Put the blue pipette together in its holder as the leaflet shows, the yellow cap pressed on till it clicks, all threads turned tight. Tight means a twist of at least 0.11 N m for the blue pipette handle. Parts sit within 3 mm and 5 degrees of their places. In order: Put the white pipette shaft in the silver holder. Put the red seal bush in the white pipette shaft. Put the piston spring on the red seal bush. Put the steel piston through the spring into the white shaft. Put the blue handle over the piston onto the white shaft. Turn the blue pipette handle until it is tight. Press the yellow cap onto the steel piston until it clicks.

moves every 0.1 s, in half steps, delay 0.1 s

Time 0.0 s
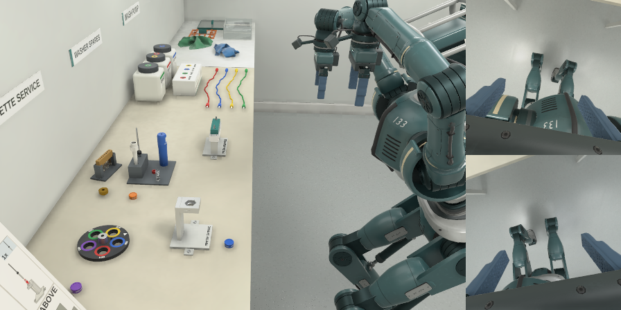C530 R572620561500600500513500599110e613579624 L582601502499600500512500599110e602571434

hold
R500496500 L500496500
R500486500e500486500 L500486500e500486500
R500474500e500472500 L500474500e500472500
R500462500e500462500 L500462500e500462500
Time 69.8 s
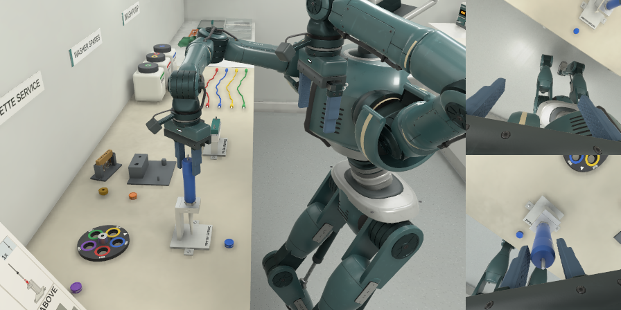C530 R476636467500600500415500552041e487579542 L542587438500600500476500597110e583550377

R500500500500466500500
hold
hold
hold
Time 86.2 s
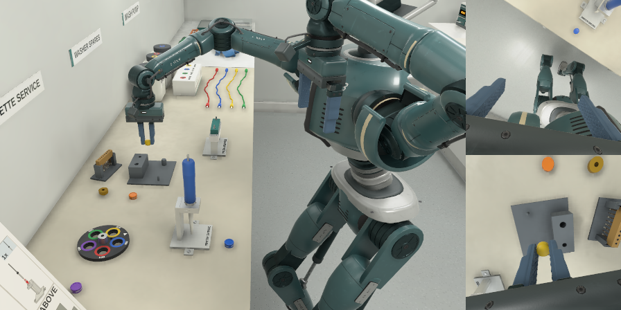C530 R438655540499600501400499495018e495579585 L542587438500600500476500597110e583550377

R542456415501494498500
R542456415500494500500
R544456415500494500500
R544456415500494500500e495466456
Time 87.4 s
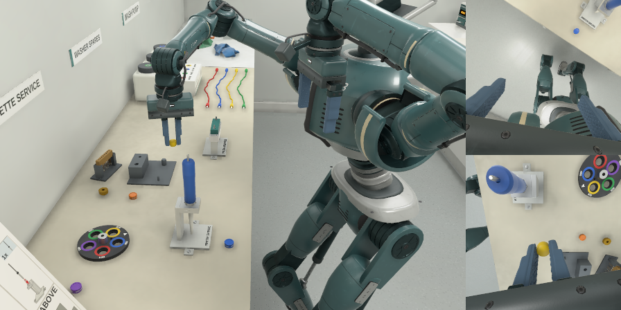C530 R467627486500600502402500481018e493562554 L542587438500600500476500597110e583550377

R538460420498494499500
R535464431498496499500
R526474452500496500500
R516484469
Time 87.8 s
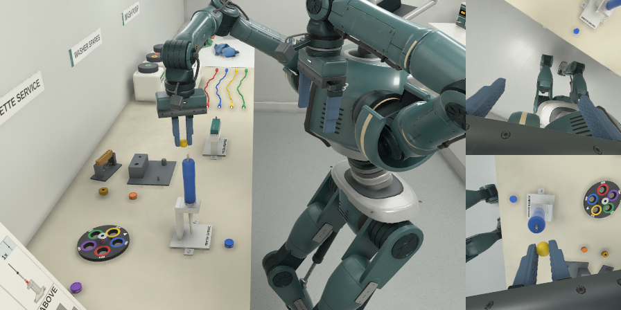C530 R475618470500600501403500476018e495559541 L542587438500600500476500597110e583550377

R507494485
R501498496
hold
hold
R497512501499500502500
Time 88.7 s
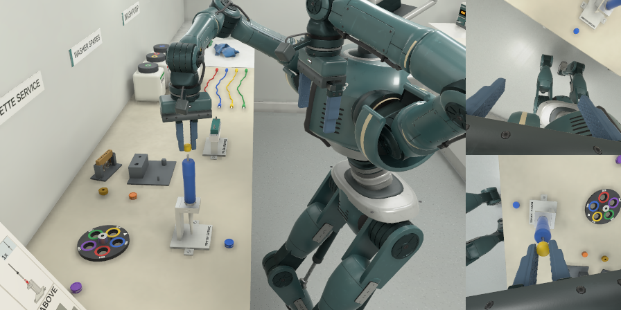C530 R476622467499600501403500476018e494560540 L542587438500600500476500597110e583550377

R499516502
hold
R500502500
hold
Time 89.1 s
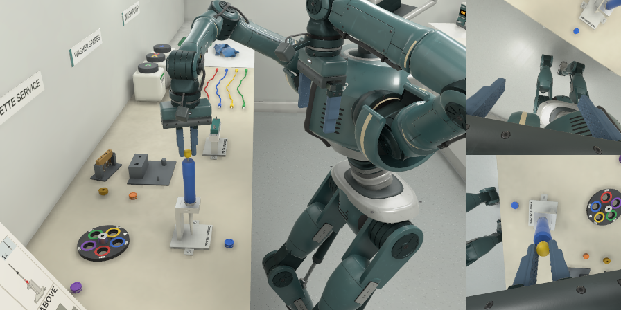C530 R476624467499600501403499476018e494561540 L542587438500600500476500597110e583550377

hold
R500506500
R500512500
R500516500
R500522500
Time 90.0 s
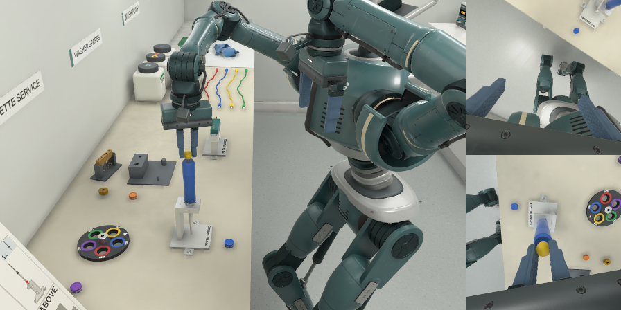C530 R476626467498600500403498476018e494562540 L543587438500600500476500597110e583550377

hold
hold
R499514502
R499506502
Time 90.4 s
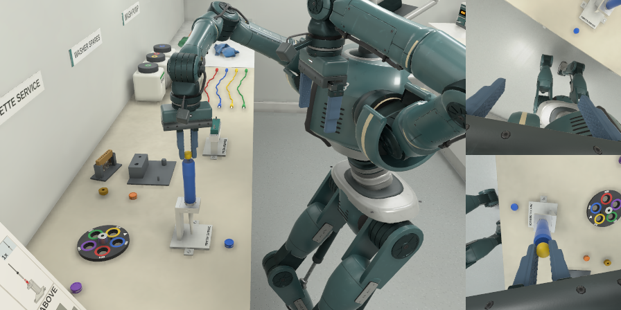C530 R476626467499600500403499476018e494562540 L543587438500600500476500597110e583551377

R499504502
R499504502500500500514
hold
R500502500
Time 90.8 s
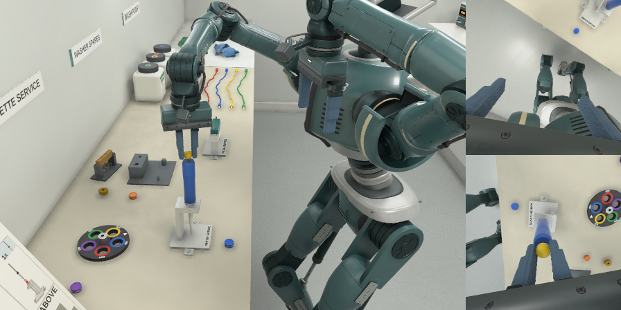C530 R476626467499600500403499476029e494562541 L542587438500600500476500597110e583551377

hold
hold
R500488500500496500500
R502474501500494500500
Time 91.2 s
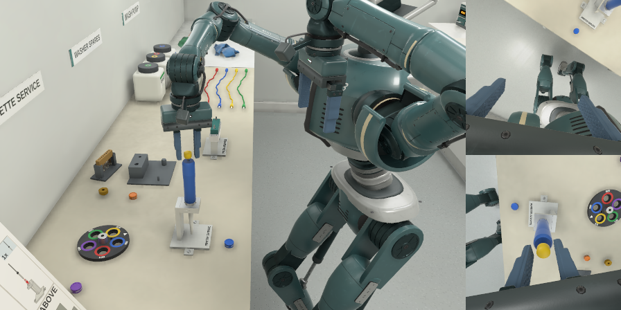C530 R476625467499600500403499475032e494562540 L542587438500600500476500597110e583550377

R515454499500488500500
R530442497500482500528
R558446497500476500500
R578464498501474498500
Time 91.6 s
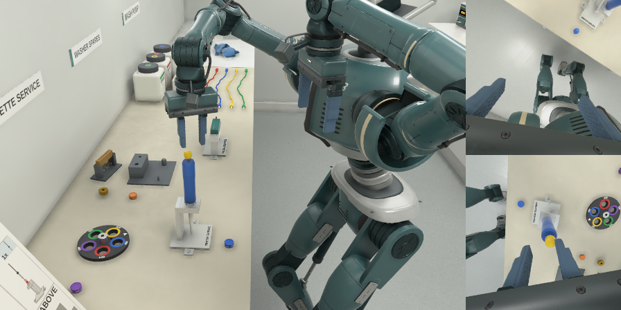C530 R483615467499600500407499463044e496557542 L542587438500600500476500597110e583550377

R585480496498476499500
R580490494498480499500
R560494496501486498500
R536498499501492498500
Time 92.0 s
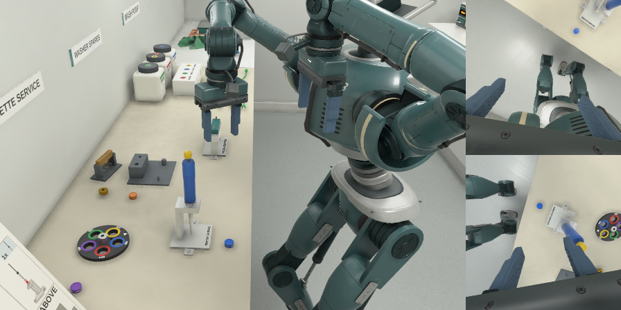C530 R499612466500600500414499450060e499553542 L542587438500600500476500597110e583550377

R517500499
hold
R500500500
hold
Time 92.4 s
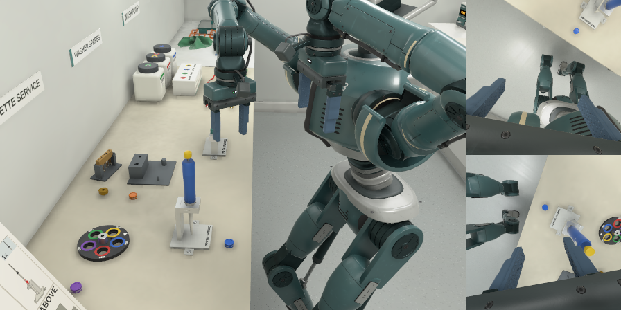C530 R501612466500600500414500448060e499552542 L542587438500600500476500597110e583550377

hold
hold
hold
hold
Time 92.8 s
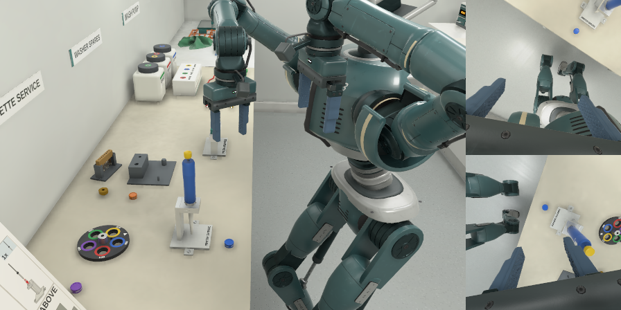C530 R501612466500600500414500448060e499553542 L542587438500600500476500597110e583550377

hold
hold
hold
hold
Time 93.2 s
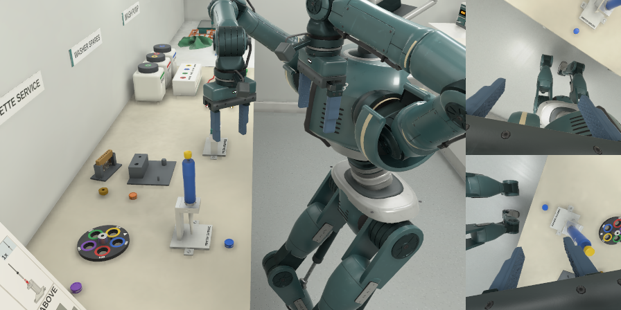C530 R501612466500600500414500449060e499553542 L542587438500600500476500597110e583550377

done
